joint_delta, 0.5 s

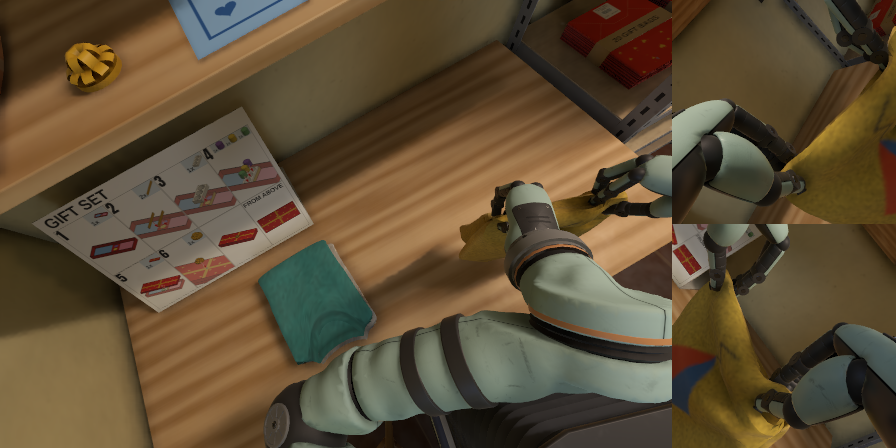R joints 50 44 -46 135 61 -99 83, 412 -52 264, 22 13 -97, 84 48 26, 2, tips 18 30 105, 18 45 106, 7 44 103. L joints 47 37 -42 134 60 -117 96, 427 66 265, 25 -8 -96, -93 26 -26, 2, tips 10 -31 105, 18 -45 105, 4 -46 106. Torso joints 318. Base. Camera 327 251 655, 38 7 -92, -25 -95 -17

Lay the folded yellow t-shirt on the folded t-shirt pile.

R493524511506525573411498t501540474i496469481m497491494 L494462487542565321650498t509460474i498526484m500516491 B500500500
